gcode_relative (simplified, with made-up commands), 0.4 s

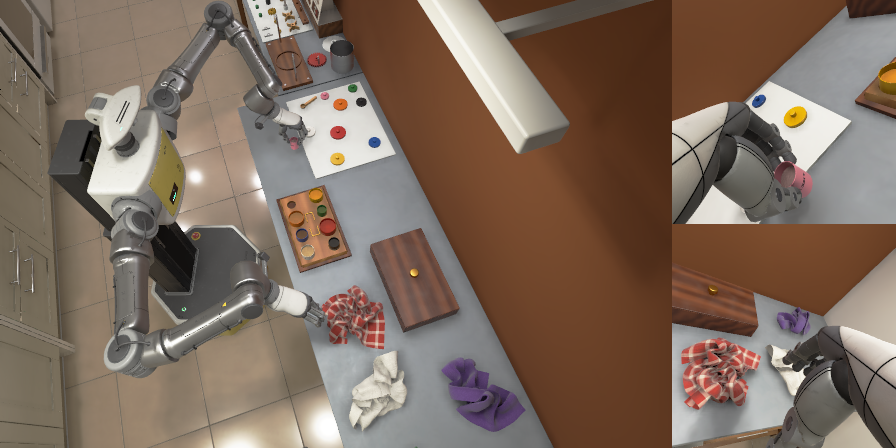R 577 -457 1116, 0 0 -100, 97 -26 0, 104, tips 9 -10 133, 25 112 135, 7 113 135, -11 113 131. L 506 267 949, 0 -6 -100, -100 -3 0, 24, tips 15 -29 134, 26 -68 135, 7 -69 136, -11 -45 61. Base. Camera 723 -833 2366, -3 46 -89, 100 1 -3

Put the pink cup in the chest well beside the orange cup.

T1 G91 G1 X0.0 Y-0.3 Z-0.1
T2 G91 G1 X-1.9 Y-93.9 Z0.5 A-1.8 B0.0 C-1.6 S8.8
T2 M100 (ring) 0.0 -1.1 -0.6
